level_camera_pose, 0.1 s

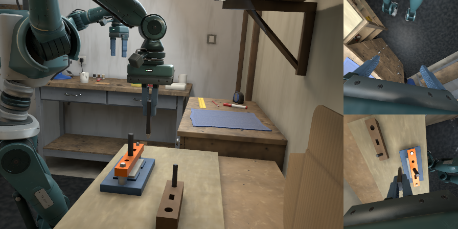R -49 173 748, 1 100 0, -99 0 13, 10. L -242 58 1379, 0 100 0, -56 0 83, 110. Base. Camera 409, 1 23 97, 100 -5 0
R488543437501600500401500513010 L439515595500600500444500583110 B500500500

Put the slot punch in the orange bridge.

R482541449500600501401500513000 L439514595
